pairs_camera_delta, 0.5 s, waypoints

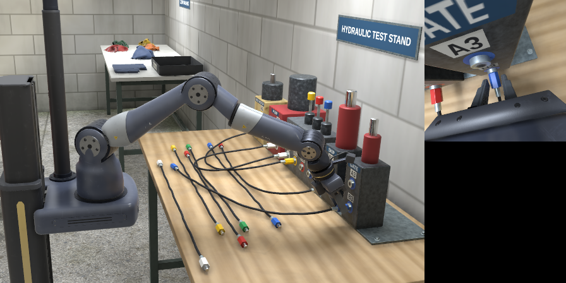R 375 190 1491, 46 80 38, 25 30 -92, 29. Base. Camera 694, 2 -95 -30

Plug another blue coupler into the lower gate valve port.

position x=-31 y=-31 z=-6 rotation rx=+0.0 ry=-0.2 rz=-0.1 grip=+7 | base forward=+0 left=+0 turn_left=+0.0
